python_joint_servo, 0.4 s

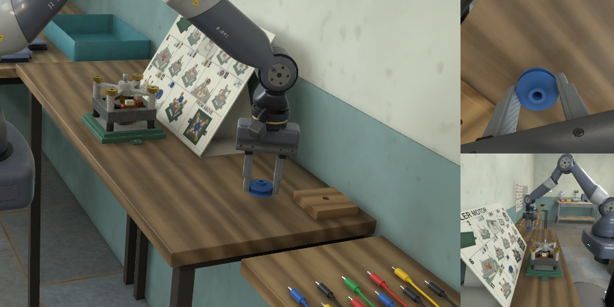R joints 21 54 72 0 54 97, 556 -193 866, 0 0 -100, -88 47 0, 43. Torso joints 518. Camera -128 -1303 1442, 45 81 -37, 89 -44 10
arm.servo_j([0.370, 0.941, 1.258, -0.003, 0.939, 1.690])
arm.gripper.move(0.043)
torso.move(0.518)

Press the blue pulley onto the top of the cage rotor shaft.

arm.servo_j([0.219, 0.783, 1.443, -0.003, 0.916, 1.747])
arm.gripper.move(0.033)
